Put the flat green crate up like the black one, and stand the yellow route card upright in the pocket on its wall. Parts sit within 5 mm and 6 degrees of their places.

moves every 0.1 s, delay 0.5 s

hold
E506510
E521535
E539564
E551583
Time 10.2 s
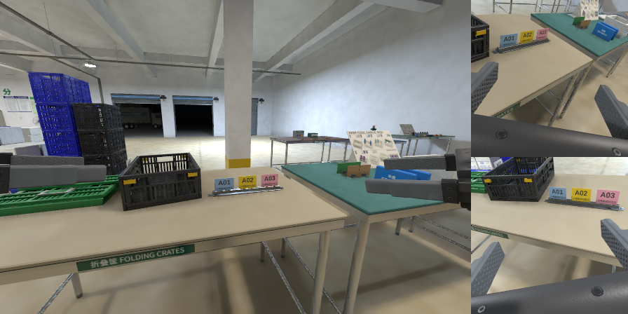C512 R561522319442524578578488562110e621569249 L444516311561520577579496439110e382571260 E495512

E549581
E535557
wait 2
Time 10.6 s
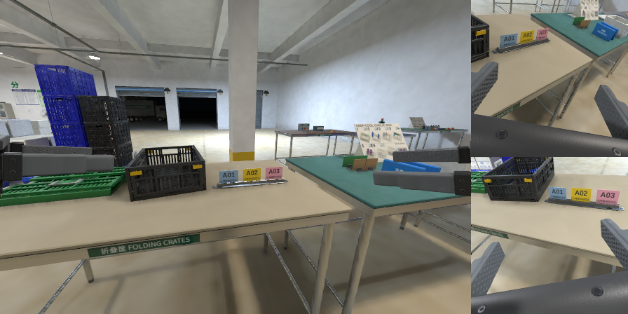C516 R565520316445524580580488558110e622567243 L448515314564520574576496435110e384569265 E498516

hold
hold
hold
hold
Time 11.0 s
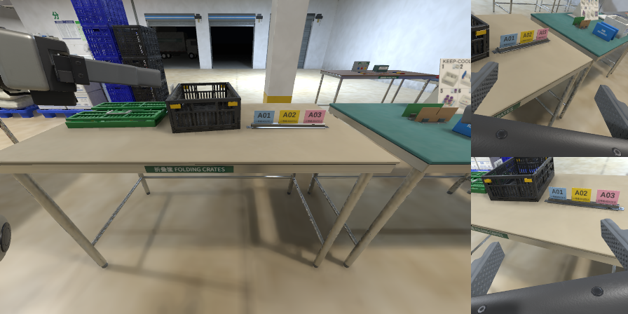C534 R580513303461524589590488542110e623561221 L465508323577520561563496422110e393562287 E508534

hold
R500497500 L500497500
R500491500e500491500 L500491500e500491500
R500485500e499485500 L500485500e500485499
R500480500e499480500 L500480500e500480499
R500475500e501475500 L500475500e500475502
R500473500e502472500 L500473500e499473502
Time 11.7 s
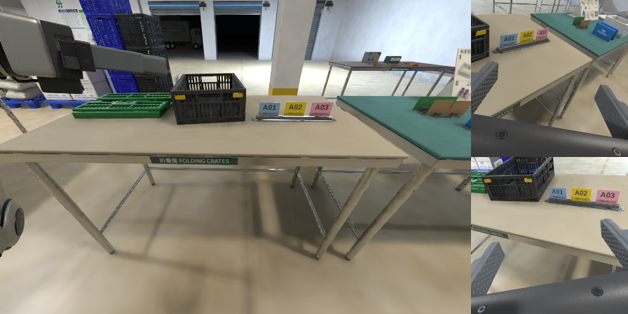C535 R581512302463524590591488541110e622560219 L466507324578520560561496421110e394562289 E509536

R500475500e502474500 L500475500e499474501
R500479500e500479500 L500479500e500479500
R500480500e499480500 L500480500e501480500
R500478500e500478500 L500478500e500479500
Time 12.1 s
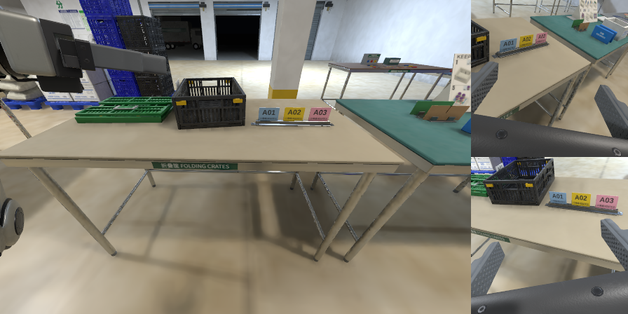C535 R581512302463524590591488541110e623561219 L466507324578520560561496421110e394563289 E509536

R500478500e500478500 L500477500e500478500
R500478500e500478500 L500477500e500478500
R500478500e500478500 L500478500e500478500
R500479500e500479500 L500479500e500479500
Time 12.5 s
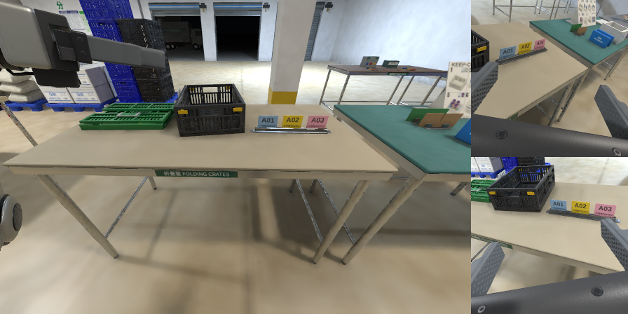C535 R581511302463524590591488541110e623559219 L466506324578520560561496421110e394561290 E509536

R500480500e499481500 L500481500e500481499
R500480500e499481500 L500480500e500481499
R500482500e498483500 L500482500e500482498
R500487500e498488500 L500487500e501487497
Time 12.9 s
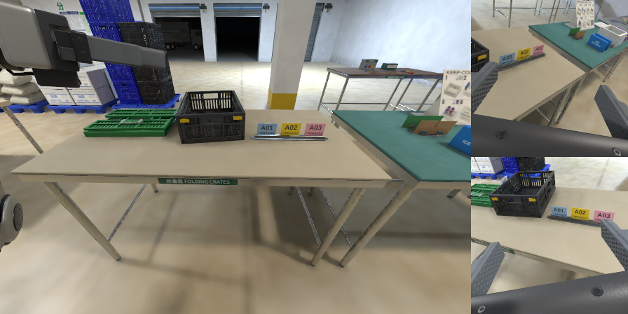C535 R581511302463524590591488541110e623559219 L466505324578520560561496421110e394561290 E509536

R500493500e498494501 L500493500
R500498500e500498500
hold
hold
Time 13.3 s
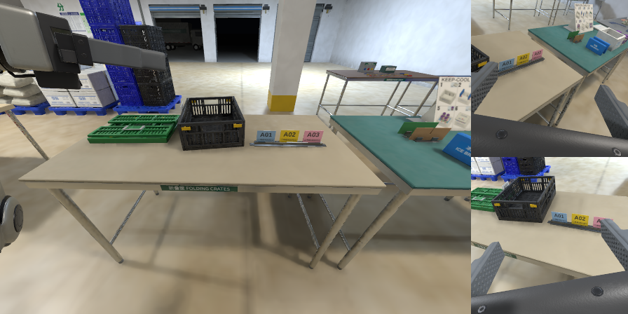C535 R581511302463524590591488541110e623559219 L466506324578520560561496421110e394561290 E509536

hold
L500500500
B500500503
B500500510
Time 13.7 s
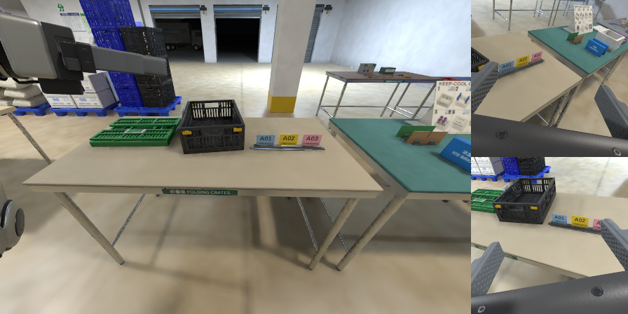C535 R581513302463524590591488541110e622560219 L466507324578520560561496421110e394562289 E509536

B500500519
B500500529
R499500501 L499500500 B500500538
B500500546
B501500553
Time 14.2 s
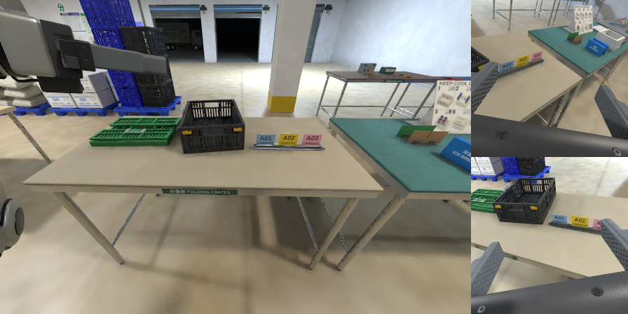C535 R581512302463524590591488541110e622560219 L466507324578520560561496421110e394562289 E509536

B501500560
B500500567
B500500572
R499499500 L499499499 B500500576
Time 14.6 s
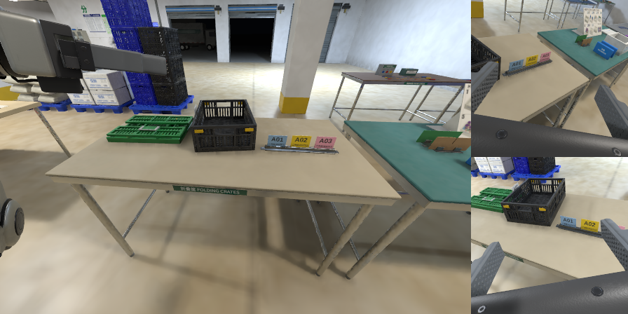C535 R581512302463524590591488541110e622560219 L466507324578520560561496421110e394562289 E509536

B501500579
B501500582
B500500584
B500500584
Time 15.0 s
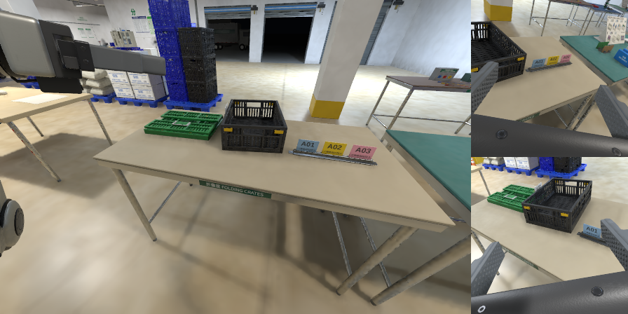C535 R581512302463524590591488541110e622560219 L466507324578520560561496421110e394562289 E509536

B500500582
L500500500 B501500580
B501500578
B500500574
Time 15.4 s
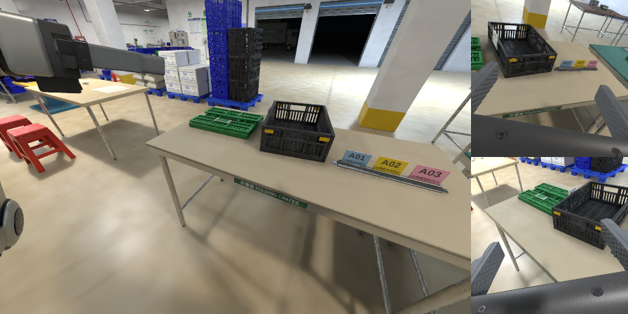C535 R581512303463524590591488541110e623559219 L466507324578520560561496421110e394562289 E509536

B500500568
B500500562
B501500556
B500500549
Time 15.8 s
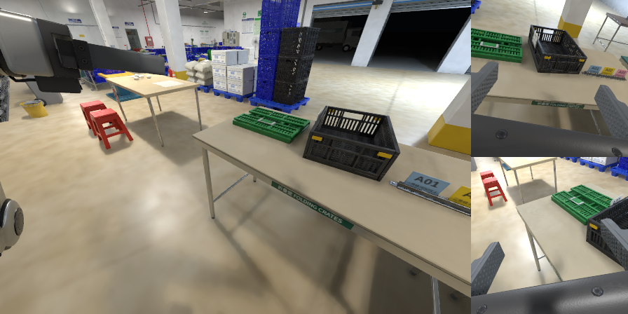C535 R581512303463524590591488541110e623559219 L466507324578520560561496421110e394562289 E509536

R501500499 L501500500 B500500540
L501500500 B500500532
B500500523
B500500514
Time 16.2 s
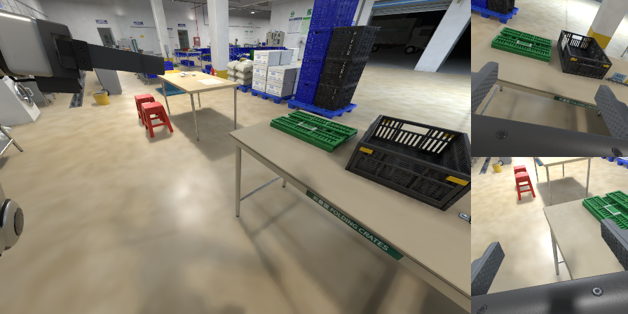C535 R581512302463524590591488541110e623559219 L466507323578520560561496421110e394562289 E509536

R501500499 L501500500 B501500505
R501500499 B506500500
B513500499
B522500500
